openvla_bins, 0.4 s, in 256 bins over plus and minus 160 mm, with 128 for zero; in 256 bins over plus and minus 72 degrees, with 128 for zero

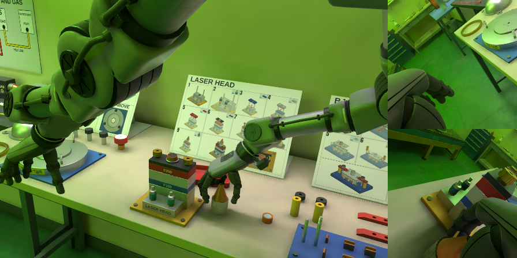R 72 190 971, -4 93 38, -99 -7 7, 58, tips 15 10 125, 24 83 126, 5 83 126, -11 40 66, -27 38 59. L -346 120 799, -4 93 38, 90 19 -39, 96, tips 15 12 123, 26 -105 124, 5 -106 125, -16 -106 122, -40 -102 103. Base. Camera 578, 4 -93 -38

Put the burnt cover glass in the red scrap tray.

129 100 116 128 128 128 156 128 128 128 128 128 128 128 128 128 128 128 128 128 128 128 128 128 128 128 128 128 255 128 128 128 128 128 128 128 128 128 128 128 128 128 128 128 128 128 128
